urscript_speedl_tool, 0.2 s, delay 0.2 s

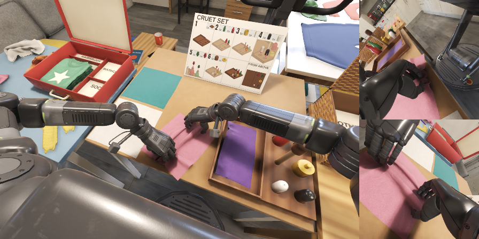R 63 592 340, 0 100 -1, -89 1 45, 47, tips 15 16 124, 21 79 125, 4 77 125, -12 77 122, -28 81 109. L -83 591 219, -1 100 1, -89 -1 45, 18, tips 16 -36 121, 21 -67 124, 4 -72 124, -13 -72 122, -27 -74 109. Base. Head 20 54. Camera 608, -1 84 55, 100 1 0

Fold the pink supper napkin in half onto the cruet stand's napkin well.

speedl(in_tool([-0.006, 0.015, -0.001, 0.01, 0.02, 0.11]), a=5) # right
rq_move(167) # right
set_thumb([0.000, 0.015, 0.000]) # right
set_index([0.000, -0.012, 0.000]) # right
set_middle([0.000, -0.016, 0.001]) # right
set_ring([0.000, -0.013, 0.000]) # right
set_little([-0.001, -0.028, -0.001]) # right
speedl(in_tool([0.006, -0.017, 0.004, 0.00, 0.00, 0.10]), a=5) # left
rq_move(230) # left
set_thumb([0.000, -0.010, -0.002]) # left
set_index([0.000, 0.008, 0.002]) # left
set_middle([0.000, 0.017, -0.001]) # left
set_ring([0.000, 0.007, 0.000]) # left
set_little([0.000, 0.008, 0.000]) # left
set_base([0.000, 0.000, 0.00])
set_head([0.00, 0.00])
